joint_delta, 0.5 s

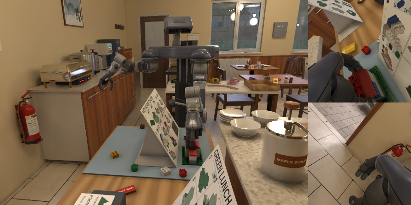R joints 93 83 -70 128 60 -100 69, 356 -397 219, 0 1 -100, 72 -69 0, 42, tips 14 18 124, 23 75 125, 6 75 125, -10 40 66, -21 39 60. L joints 26 29 -7 98 -4 -91 11, 517 383 91, 1 0 -100, -85 -52 -1, 57, tips 15 -10 125, 23 -83 125, 6 -83 125, -10 -43 56, -22 -42 51. Torso joints 548. Base. Camera 1291 804 548, -74 -60 -29, -62 78 -3

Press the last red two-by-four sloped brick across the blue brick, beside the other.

R501501502501502499499501t500500500i500500500r500500500l500500500 L499503500502500489499505t500503500i500497500m500497500r500500500l501500500 B500500500
